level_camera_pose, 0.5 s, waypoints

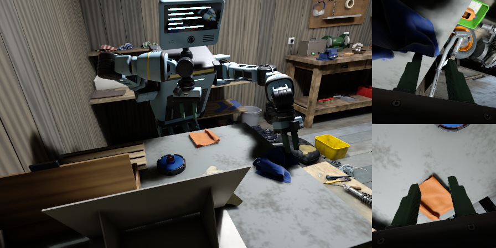R -12 364 875, 1 100 0, -98 1 20, 40. L 398 491 768, 14 92 -36, 92 0 38, 34. Base. Camera 558, -3 42 91, 100 7 0
R497591469501600500402501520040 L600623442514592464592500538034 B500500500

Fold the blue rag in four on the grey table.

L601633438515592464592500538034
